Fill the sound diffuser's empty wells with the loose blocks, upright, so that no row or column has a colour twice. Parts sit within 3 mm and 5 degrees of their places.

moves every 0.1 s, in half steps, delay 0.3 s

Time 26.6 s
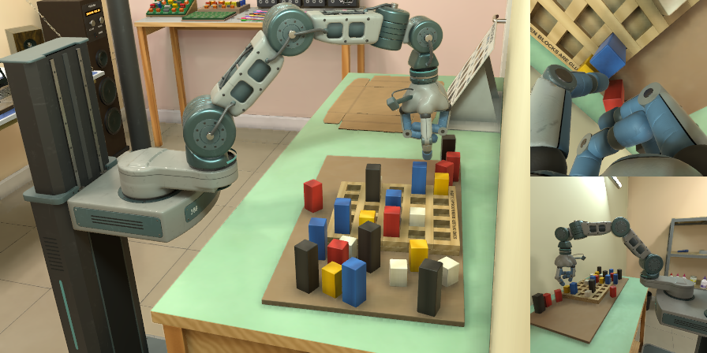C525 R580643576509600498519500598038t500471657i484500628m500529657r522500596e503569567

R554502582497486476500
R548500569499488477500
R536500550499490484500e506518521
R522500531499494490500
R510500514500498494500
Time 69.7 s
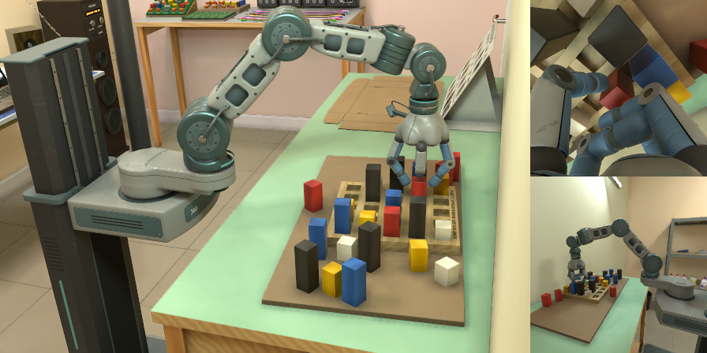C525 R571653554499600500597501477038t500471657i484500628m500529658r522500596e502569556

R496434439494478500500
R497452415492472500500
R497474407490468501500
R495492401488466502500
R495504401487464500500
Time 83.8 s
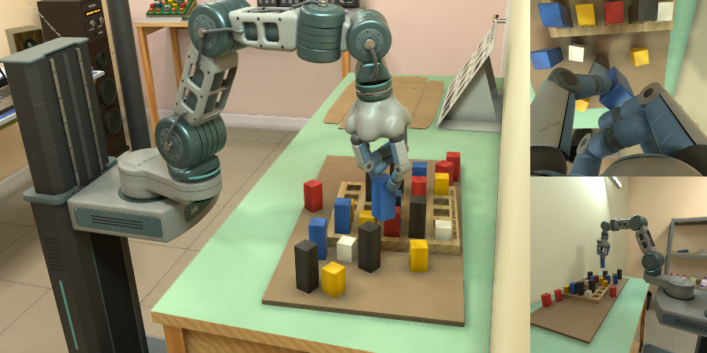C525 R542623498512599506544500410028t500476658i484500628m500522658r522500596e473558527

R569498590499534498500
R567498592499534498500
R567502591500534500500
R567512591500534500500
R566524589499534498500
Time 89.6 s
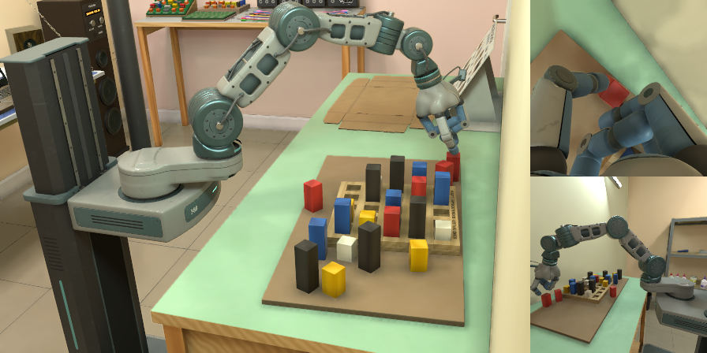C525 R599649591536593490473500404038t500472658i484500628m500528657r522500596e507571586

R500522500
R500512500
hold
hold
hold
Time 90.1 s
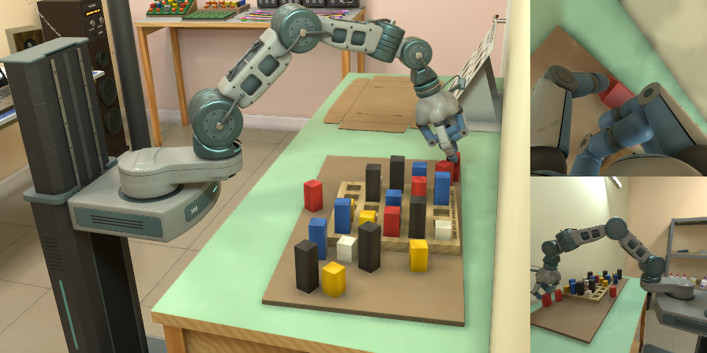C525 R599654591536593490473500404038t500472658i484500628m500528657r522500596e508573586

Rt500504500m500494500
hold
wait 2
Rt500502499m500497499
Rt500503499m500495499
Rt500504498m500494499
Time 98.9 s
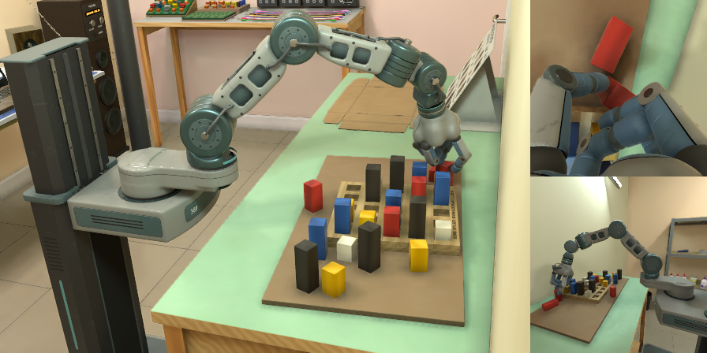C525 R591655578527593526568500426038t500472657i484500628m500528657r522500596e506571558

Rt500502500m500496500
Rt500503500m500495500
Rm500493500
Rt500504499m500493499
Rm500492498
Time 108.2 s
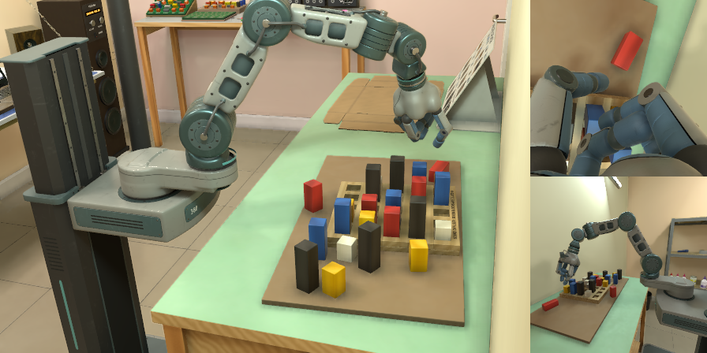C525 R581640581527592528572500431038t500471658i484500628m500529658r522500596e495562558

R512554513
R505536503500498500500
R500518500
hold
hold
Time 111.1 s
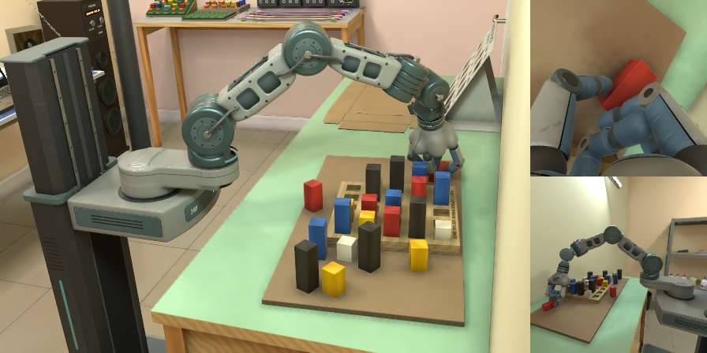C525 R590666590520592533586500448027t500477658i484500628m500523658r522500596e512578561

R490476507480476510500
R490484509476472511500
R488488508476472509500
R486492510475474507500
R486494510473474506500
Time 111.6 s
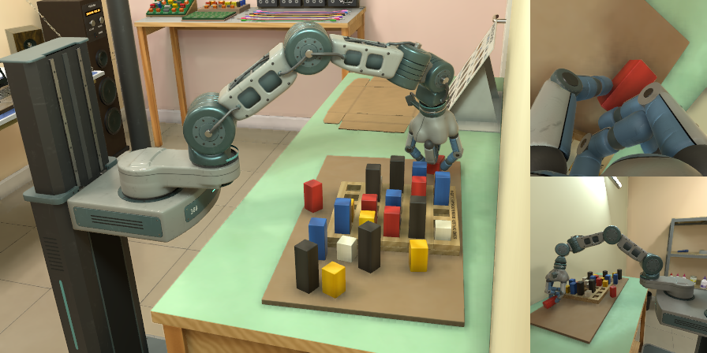C525 R588660591512596526591500459027t500477658i484500628m500523658r522500596e513579565

R486496510473472506500
R486494510472472504500
R484496511473472502500
R484494511473472502500
R484496509471474500500
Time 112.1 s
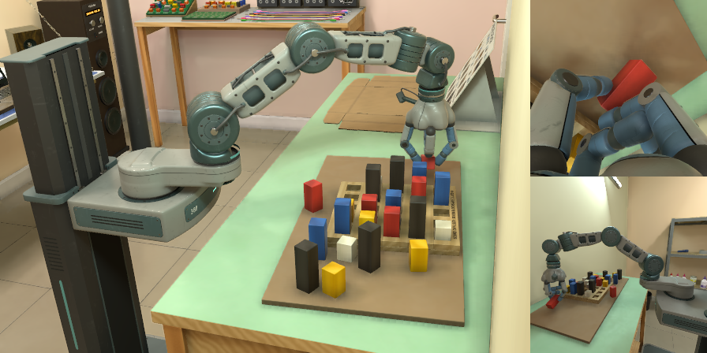C525 R584658593501600505599500483027t500477658i484500628m500523658r522500596e514581575

R483498512470474498500
R478498511470472497500
R477496507470472497500
R480496504471472494500
R481498506471474494500
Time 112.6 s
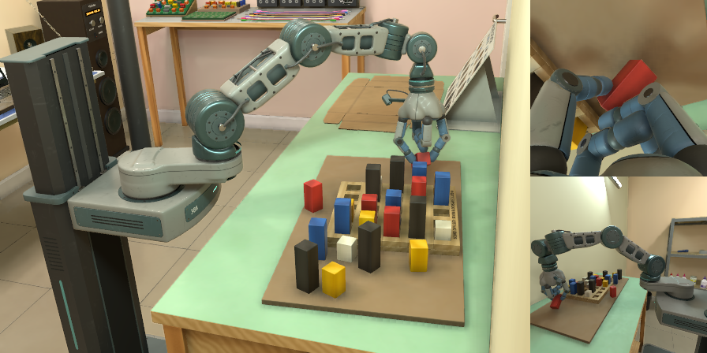C525 R581657595502598483600500508027t500477658i484500628m500523658r522500596e512582592

R481496506472474492500
R480496508472472492500
R481496508474472489500
R481498506476472489500
R481498506478474488500
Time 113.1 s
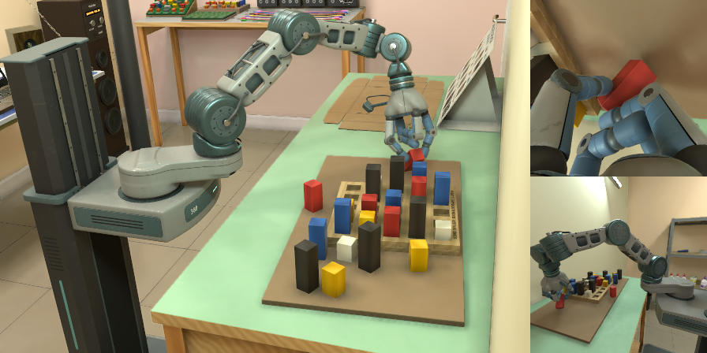C525 R576655597516590460594499535027t500477658i484500628m500523658r522500596e504576605

R479496506478474488500
R479496506477472486500
R481498506478472484500
R480498504480474483500
R481498506480474483500
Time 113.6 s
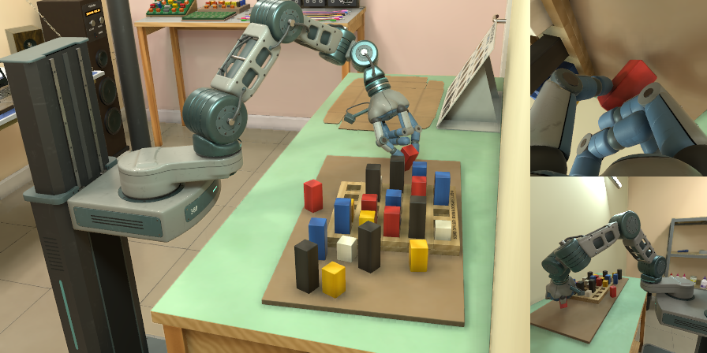C525 R572654598534579449584500555027t500477658i484500628m500523658r522500596e497571607

R481500506482474482500
R480500504484474480500
R480502502484474480500
R480504502484474480500
R482508503486476481500
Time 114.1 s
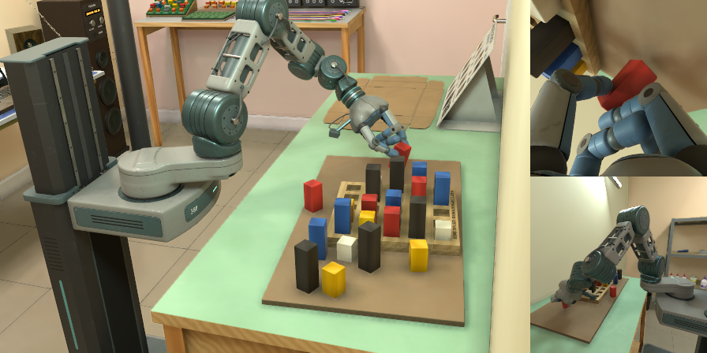C525 R567654599558562447567500574027t500477658i484500628m500523658r522500596e489568610

R486512502488478483500
R490516501492484488500
R494518500496490493500e497522511
R496512499
hold
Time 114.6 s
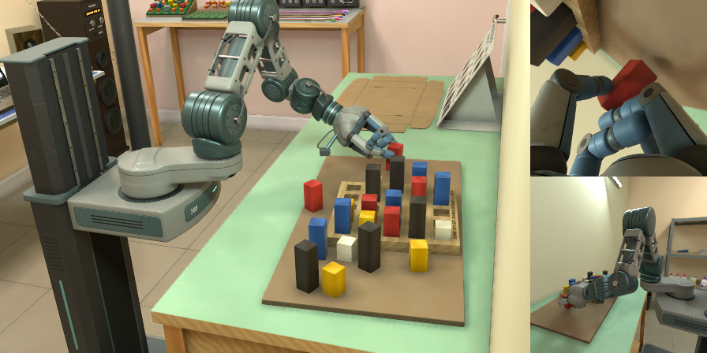C525 R563655600579543456548500587027t500477658i484500628m500523658r522500596e484571615

hold
hold
R500502500
R500506500499500498500
R501508502
R501510502499500498500
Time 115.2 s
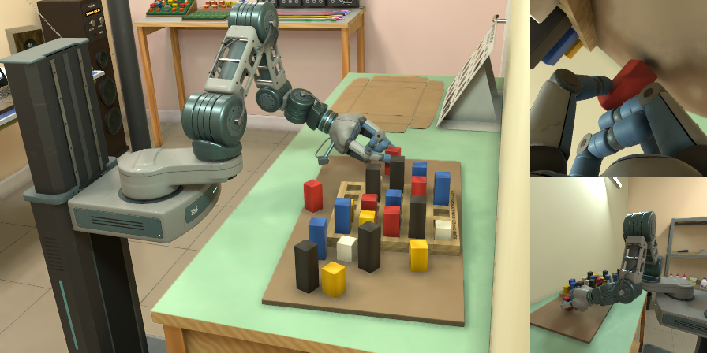C525 R563657600582540459545500590027t500477658i484500628m500523658r522500596e484574617

R500512500
R499510498
hold
R500500500
hold
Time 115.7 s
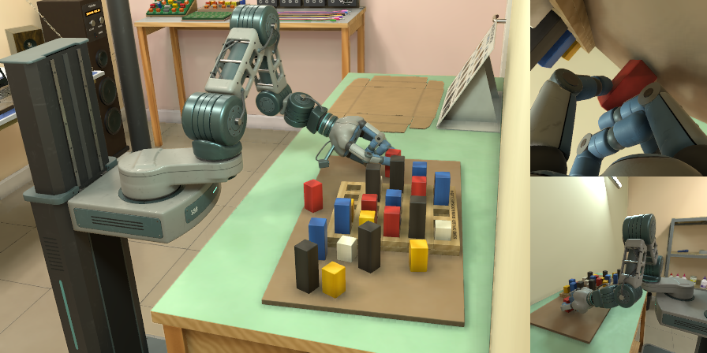C525 R563659601583538459545500590027t500477658i484500628m500523658r522500596e485577620

hold
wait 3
R498500499t500492500m500505500
Rt500487499m500508500
Rt500489498m500507499
Rt500494500m500505500
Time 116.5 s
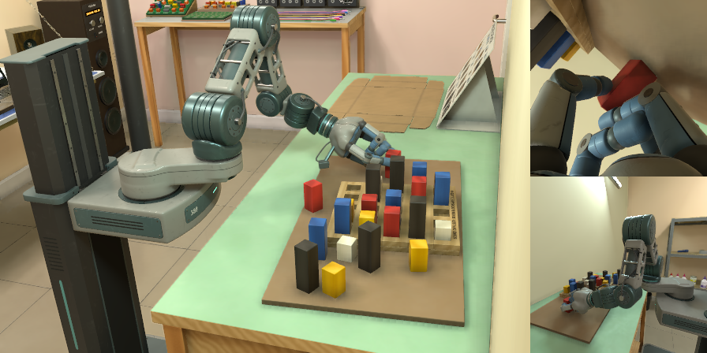C525 R563659601583538459545500590027t500477658i484500628m500523658r522500596e485576619

Rt500503501m500501500
Rt500505501m500499500
Rt500505500
Rt500503500
hold
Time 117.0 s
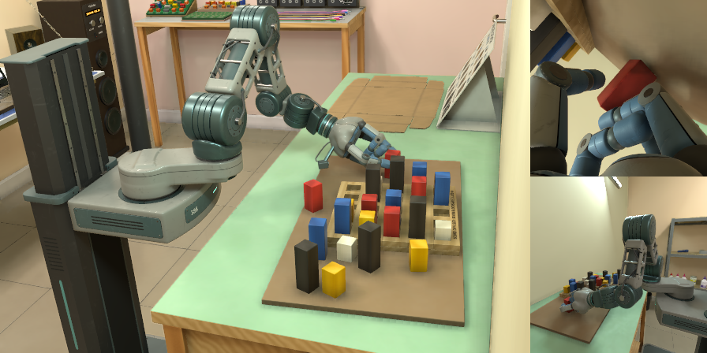C525 R562659601583538459545500590044t500467657i484500628m500530658r522500596e485576619

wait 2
R500478500502500506500
R501456498505500509500
R500444492505500509500
R497444482502502508500
R489442455505504511500
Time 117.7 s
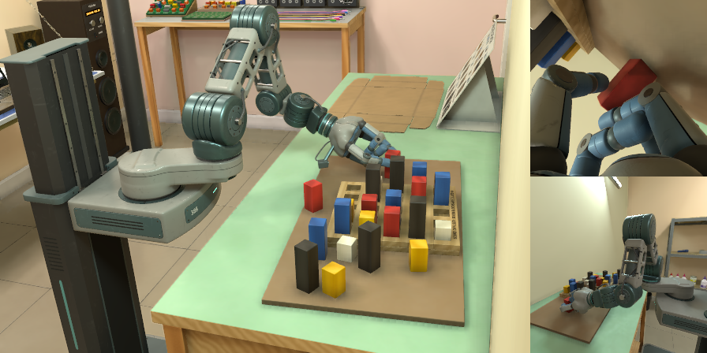C525 R562658601582540459545500590039t500471657i484500628m500529658r522500596e484574618

R479442425510508518500
R475454403513510523500
R473472397514510525500
R475486395514510525500
R474492393516510526500
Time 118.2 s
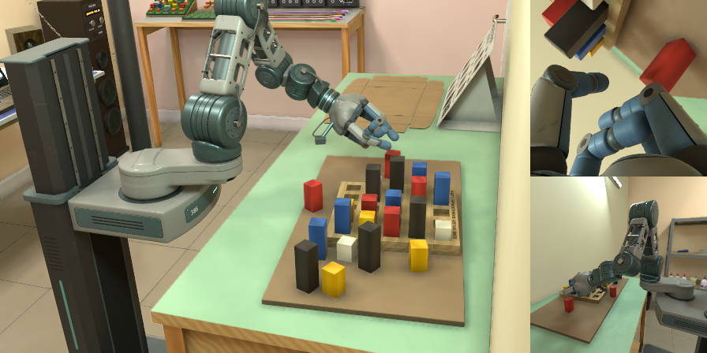C525 R560643592576550459547500588039t500471657i484500628m500529658r522500596e477559597

R472496394516512526500
R472498394516512526500
R474500393518510524500
R474500393518510524500
R472500392518510524500
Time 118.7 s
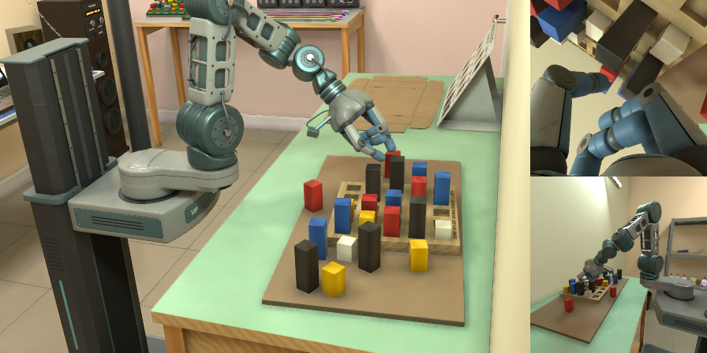C525 R552640564558571461555500583039t500471657i484500628m500529658r522500596e465552567

R474500393520510523500
R473500391520510523500
R474500391520510523500
R474502393520510523500
R474502393519510521500
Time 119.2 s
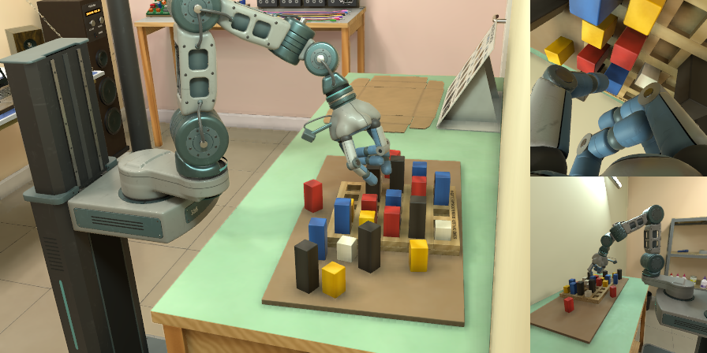C525 R545640536537588470562500578039t500471657i484500628m500529658r522500596e457551551

R474504401518510520500
R478504413517510516500
R485506438512506513500
R490506461507504508500
R495504483503502503500
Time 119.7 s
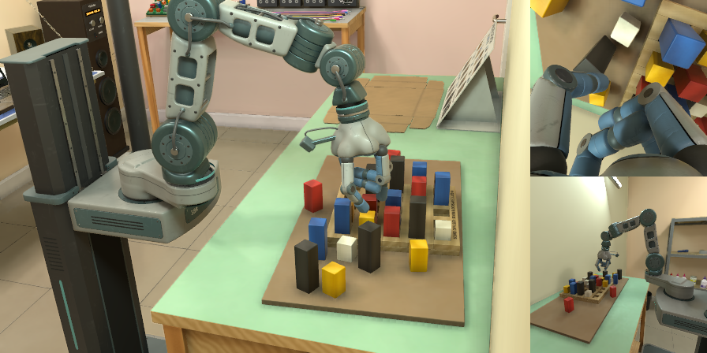C525 R537641509516597484569500572039t500471657i484500628m500529658r522500596e462553539

hold
hold
hold
hold
hold
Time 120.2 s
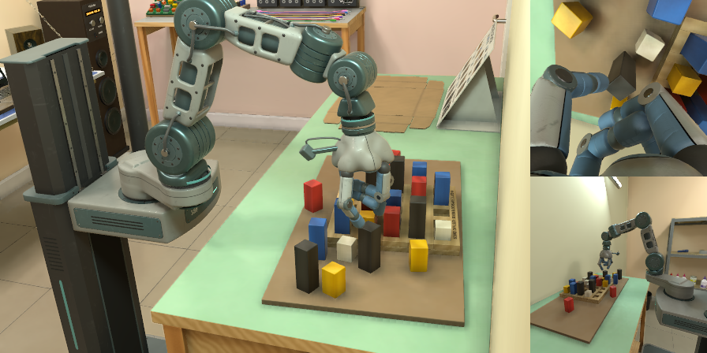C525 R534642499509599490572500570039t500471657i484500628m500529658r522500596e466555533

R501516502
R502532501
R502534501
R500524500
R498512501
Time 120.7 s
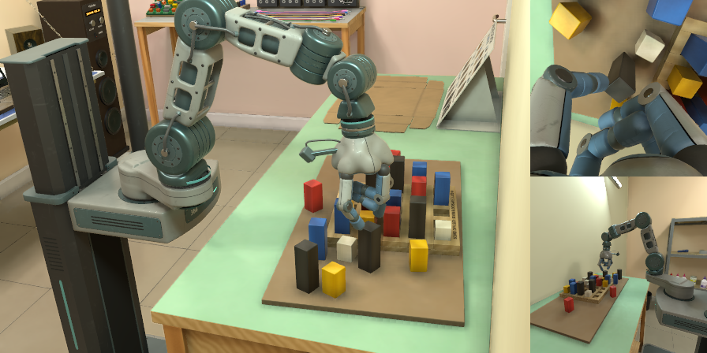C525 R534644499509599490572500570039t500471657i484500628m500529658r522500596e466555533

R500504500
hold
hold
Rt500504500m500493500
hold
hold
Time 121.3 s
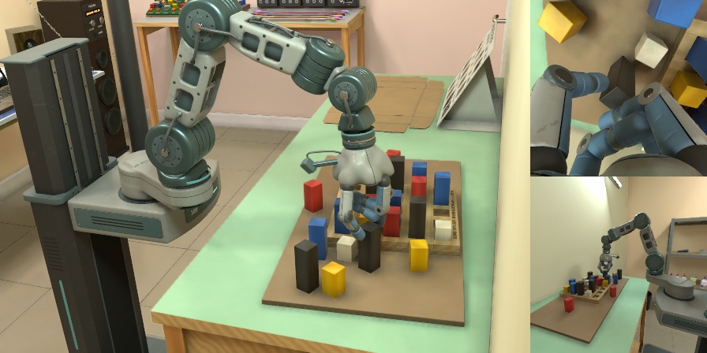C525 R535649500510599490572500570039t500471657i484500628m500529658r522500596e468556533

hold
Rt500502500m500497500
Rt500503499m500496499
Rt500505499m500495498
Rt500505499m500495498
Rt500505499m500494497
Rm500493497
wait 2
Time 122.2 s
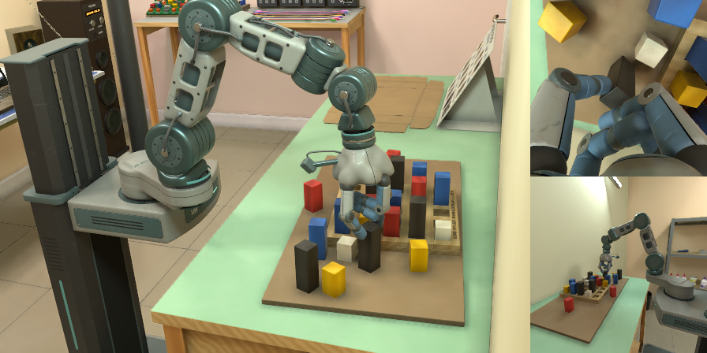C525 R535649499510599490572500570028t500476658i484500628m500523658r522500596e468556533

R501476502
R505450503500496500500
R515422508500490500500
R525408515500482500500
R542410527500474500500
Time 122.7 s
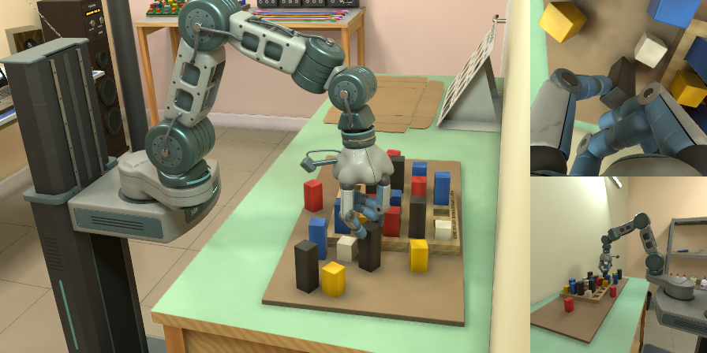C525 R535645500510599490571500570028t500476658i484500628m500523658r522500596e466555533

R553424538500468500500
R567442542501464502500
R575458548500462500500
R583472554500464500500
R586480558500468500500
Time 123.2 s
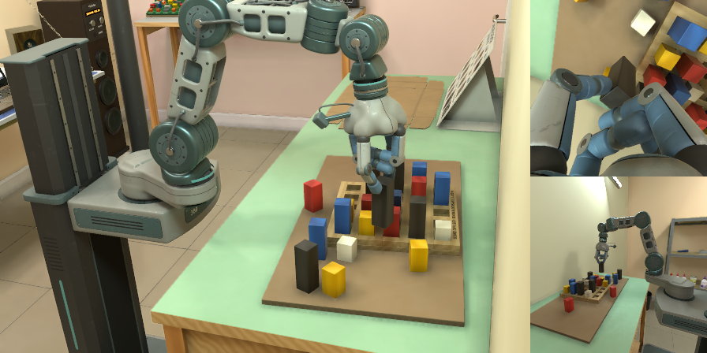C525 R543626505512599492558500582028t500476658i484500628m500523658r522500596e468555536

R591494558500472500500
R586512556499478498500
R570546546499486498500
R550574533
R530586518499498498500
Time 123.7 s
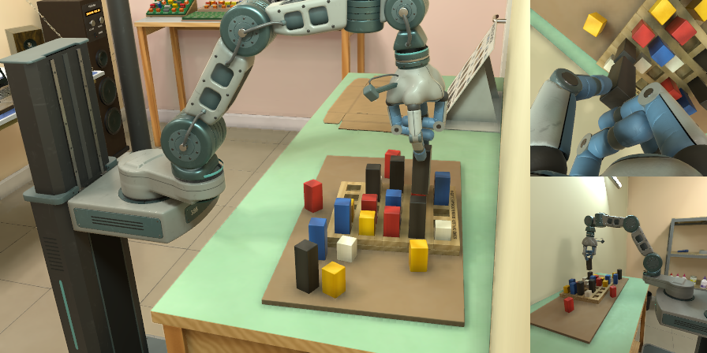C525 R564618519513599496530500595028t500476658i484500628m500523658r522500596e487562540

R516582510e508516491
R505562503e503512489
R499540498
R498520501
hold
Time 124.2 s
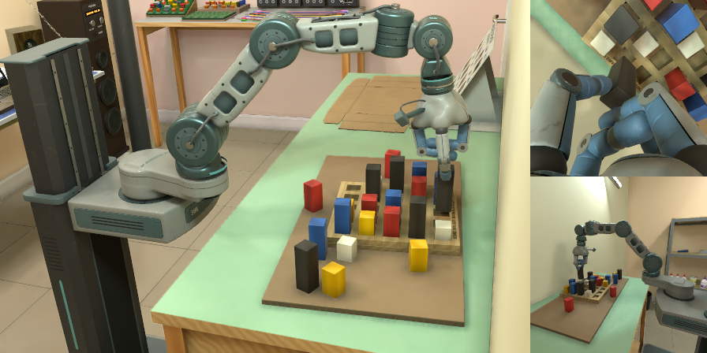C525 R577638528513599496523501597028t500476658i484500628m500523658r522500596e497570542

hold
hold
hold
R499504498
R497508497499500502500
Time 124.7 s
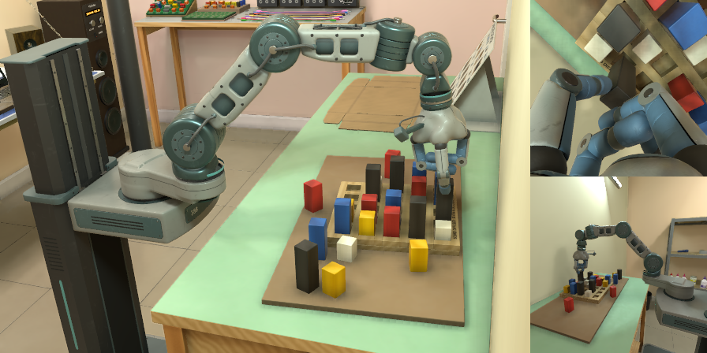C525 R577641527514599496524501597028t500476658i484500628m500523658r522500596e497570542

R498510499
R500510500498500501500
R500512500
R500512500
R500512500
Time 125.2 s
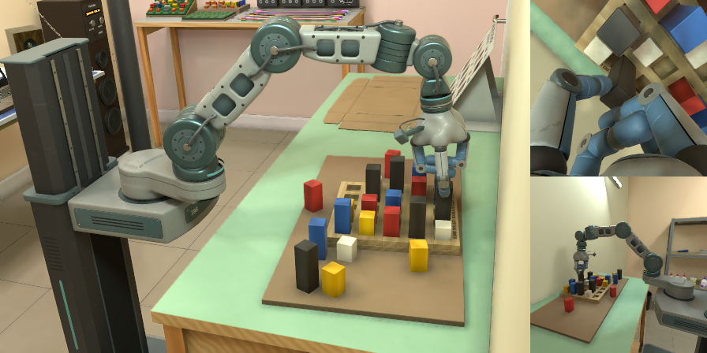C525 R576643527513599496524501597028t500476658i484500628m500523658r522500596e497570542

R500510500
hold
hold
R500502500
hold
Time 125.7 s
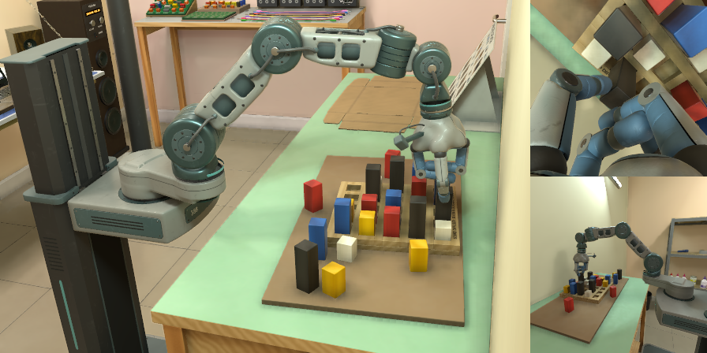C525 R576646527513599495524502597028t500476658i484500628m500523658r522500596e498571542

Rt500489500m500508500
Rt500491497m500507499
R500502500t500491497
Rt500489499m500508500
Rt500494501m500509500
Rt500497502m500507501
Rt500502501m500504500
hold
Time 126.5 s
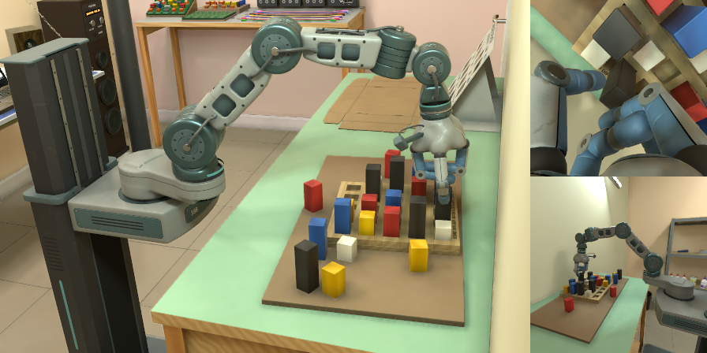C525 R576646527513599495524502597046t500465656i484500628m500530657r522500596e498571542

hold
hold
R496480495502504499500
R492460486504508499500
R480456468502518499500
R469470453502528499500
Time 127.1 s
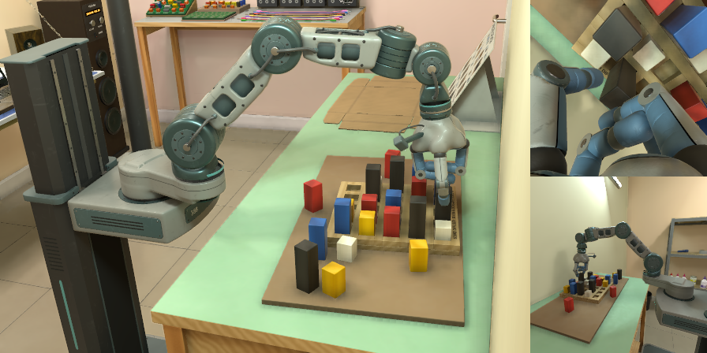C525 R576646527513599495524502597055t500463657i484500628m500537657r522500596e498571542

R465486446500534500500
R464500444500536500500
R467512445500534500500
R466518443500534500500
R464522444500536500500
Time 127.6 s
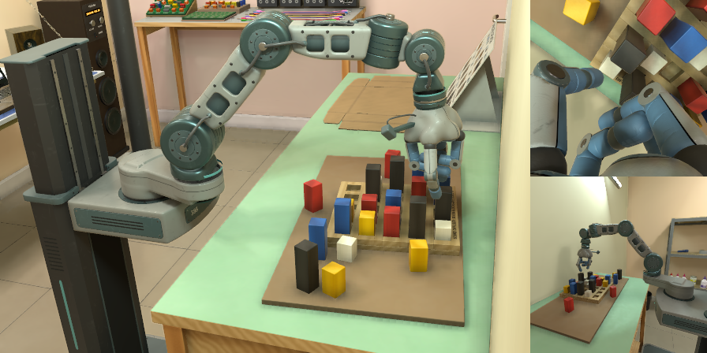C525 R571638518513599494542500591055t500463657i484500628m500537657r522500596e492567538

R465528446500536500500
R469536451501532502500
R473542458501526502500
R484540475500516500500
R493530490
